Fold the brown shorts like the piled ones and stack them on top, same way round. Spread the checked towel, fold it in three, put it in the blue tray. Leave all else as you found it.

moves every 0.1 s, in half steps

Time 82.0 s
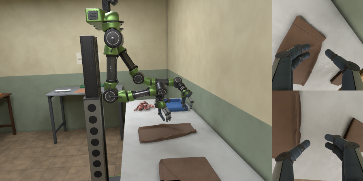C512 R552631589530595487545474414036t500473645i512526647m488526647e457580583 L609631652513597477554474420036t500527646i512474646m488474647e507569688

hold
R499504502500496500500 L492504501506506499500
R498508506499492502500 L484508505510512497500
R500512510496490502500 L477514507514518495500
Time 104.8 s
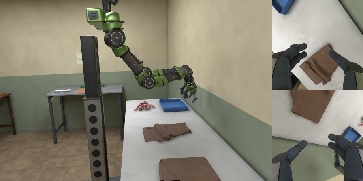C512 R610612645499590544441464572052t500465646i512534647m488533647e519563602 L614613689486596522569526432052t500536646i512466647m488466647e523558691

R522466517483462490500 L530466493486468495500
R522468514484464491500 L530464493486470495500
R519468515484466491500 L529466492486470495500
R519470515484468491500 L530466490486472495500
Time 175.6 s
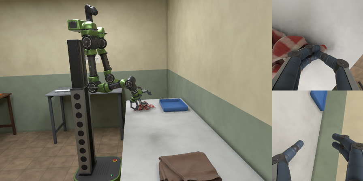C512 R524612666573547549540412526071t500456646i512544646m488544646e410582676 L494676798510599503404510474000t500501640i512497644m488497644e429581789

L497484500500486500500t500514506i500489503m500489503
L497482500500484500500t500515505i500488503m500489503
L498482499500484500500t500510503i500492502m500492502
L498484499500482500500t500508501i500492501m500492501
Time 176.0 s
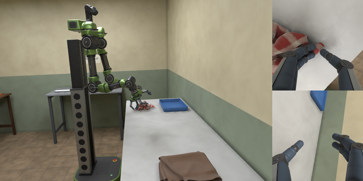C512 R524612666574547549540412526071t500456646i512544646m488544646e410582676 L494673798509599504407510465011t500515645i512486647m488486647e427581789

L500484500498482499500t500504500i500496500m500496500
L499484502501480498500t500507500i500493500m500493500
L498484503501480498500t500503500i500496500m500497500
L498484503501480498500t500507500i500492500m500492500
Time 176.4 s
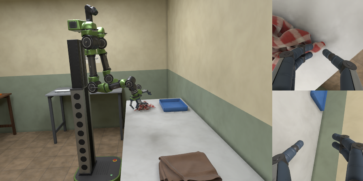C512 R524612666573547549540412526071t500456646i512544646m488544646e410582676 L494670798509599506412511454023t500521646i512480647m488480647e426581789

L498486503500480500500t500503500i500496500m500496500
L498486503500478500500t500508500i500492500m500492500
L498486503500478500500t500503500i500497500m500497500
L499488504501478498500t500508500i500492500m500492500
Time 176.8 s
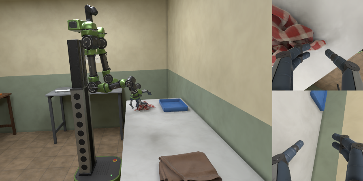C512 R524612666573547549540412526071t500456646i512544646m488544646e410582676 L494668799509599507419511443036t500527646i512474647m488474647e424581789

L499490504501480498500t500503500i500497500m500497500
L498492503501480498500t500508500i500492500m500492500
L499494502498480499500
hold
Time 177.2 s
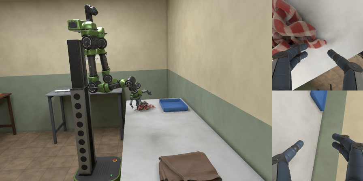C512 R524612666574547549540412526071t500456646i512544646m488544646e411582676 L494667799509599508425512434049t500534646i512468647m488468647e423581788

hold
hold
hold
L498502499499490502500
L498506499498480503500t500499500i500501500m500501500
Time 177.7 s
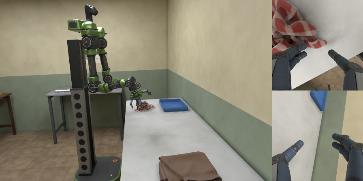C512 R524612666573547549540412526071t500456646i512544646m488544646e411582676 L494667799508599508427511432053t500536646i512466647m488466647e423581789

L498512499495474504500t500496499i500503499m500503499
L500516497495472504500t500498500i500502500m500502500
L501520498495472504500t500495499i500504499m500504499
L501522498495472504500t500499500i500502500m500502500
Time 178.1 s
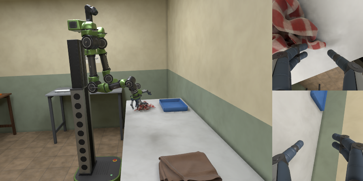C512 R524612666574547549540412526071t500456646i512544646m488544646e411582676 L494670799504600506440508420048t500533645i512468646m488468646e424581789

L501522498495472504500t500495500i500503500m500503500
L498520499495472504500t500501501i500500501m500500501
L498518499496480502500
L497516500t500502500i500499500m500499500
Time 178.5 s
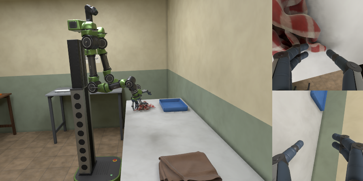C512 R524612666573547549540412526071t500456646i512544646m488544646e411582676 L494674798501600503454504411045t500531646i512469647m488469647e427581790

L500516500
L498514499
L498512499
L497508500
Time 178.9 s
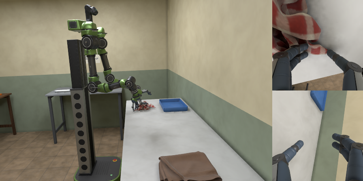C512 R524612666574547549540412526071t500456646i512544646m488544646e410582676 L495676798501600503455503411045t500532645i512469646m488469646e428581791

L497508500
hold
L499508502t500495500i500504500m500504500
L499508504t500488497i500509498m500510498
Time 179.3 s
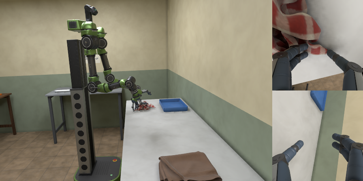C512 R524612666574547549540412526071t500456646i512544646m488544646e411582676 L495676798501600503455503411045t500532645i512469646m488469646e428581791

L501508506t500479494i500516496m500516496
L500508507t500471489i500523494m500522493
L499504504t500477491i500521495m500519494
L499502504t500487496i500514498m500513497
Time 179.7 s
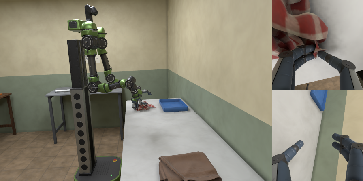C512 R524612666573547549540412526071t500456646i512544646m488544646e411582676 L495677799501600503455503411000t500506637i512488641m488489641e429581791

L499500504503500500500t500498502i500506500m500505500
L499500504t500501503i500502501m500502501
L501500506t500504504i500499502m500499502
L501500506t500508505i500495503m500495503
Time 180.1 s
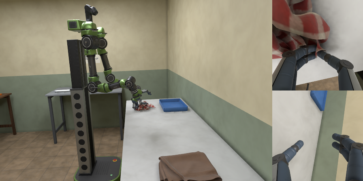C512 R524612666574547549540412526071t500456646i512544646m488544646e410582676 L495677800502600504455504411000t500507640i512490642m488490643e429580791

L500502507t500511505i500491504m500493503
L500502507501500498500t500507504i500493504m500495503
L501502506t500508504i500493504m500496502
L499504504503500500500t500504503i500498502m500500501
